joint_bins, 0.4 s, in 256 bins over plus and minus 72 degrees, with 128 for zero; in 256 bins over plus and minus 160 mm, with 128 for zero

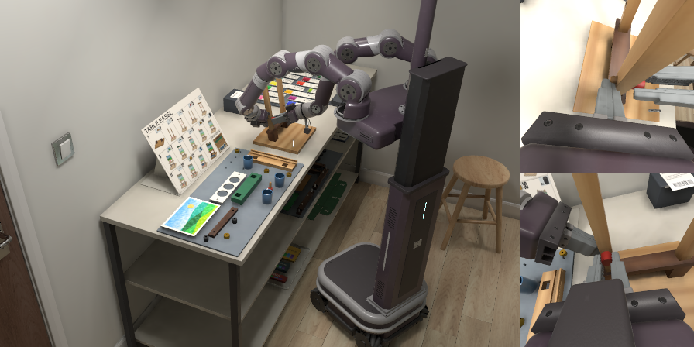R joints -47 63 27 76 20 -48 -5, 506 200 922, 76 44 -48, 49 -87 -1, 17. L joints 24 63 32 55 -120 -55 -129, 538 232 899, 24 -67 -70, -86 -48 16, 0. Torso joints 825. Base. Camera -1234 1553 2112, 67 -49 -56, -59 -81 0

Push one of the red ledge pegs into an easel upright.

128 129 128 127 128 128 128 80 128 131 125 125 126 127 131 0 128 128 128 128
